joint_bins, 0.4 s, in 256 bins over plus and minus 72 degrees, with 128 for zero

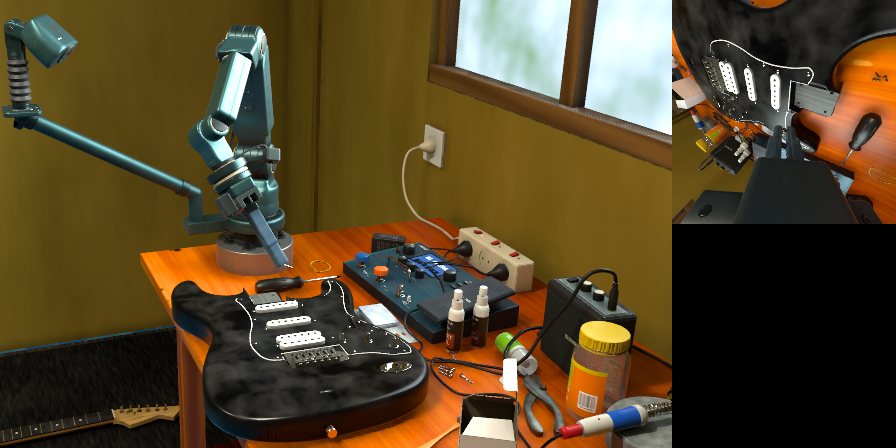R joints 33 8 121 48 50 25, 257 -44 831, 45 39 -81, -89 10 -45, 6. Camera 1474 -485 1359, -86 38 -34, 40 92 3

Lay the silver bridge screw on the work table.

144 149 157 165 120 115 20
